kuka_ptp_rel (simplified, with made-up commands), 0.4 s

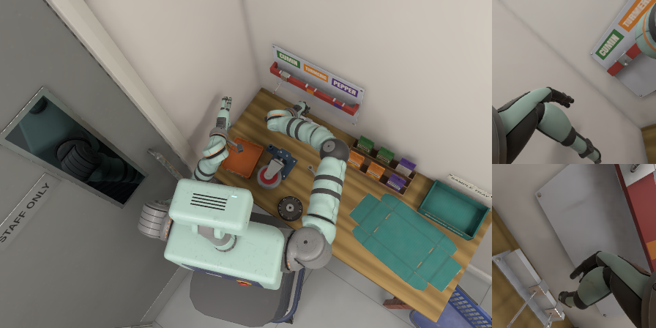R joints 88 25 -100 73 75 -95 125, 598 -111 972, 9 -32 -94, 93 -32 20, 17, tips 13 19 104, 13 60 105, 5 37 62. L joints 23 9 -21 131 2 -96 59, 490 150 1123, 64 9 -76, -76 -11 -65, 81, tips 13 10 103, 18 -89 104, 3 -90 105. Torso joints 335. Base. Camera -110 -254 2406, 30 21 -93, 23 -96 -15

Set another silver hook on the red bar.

R: PTP_REL {A1 -4.40, A2 -3.02, A3 -1.03, A4 -6.89, A5 -5.23, A6 4.98, A7 -2.06}
R: GRIP(16.8)
L: PTP_REL {A1 -0.02, A2 -0.02, A3 -0.03, A4 0.06, A5 -0.02, A6 -0.03, A7 0.00}
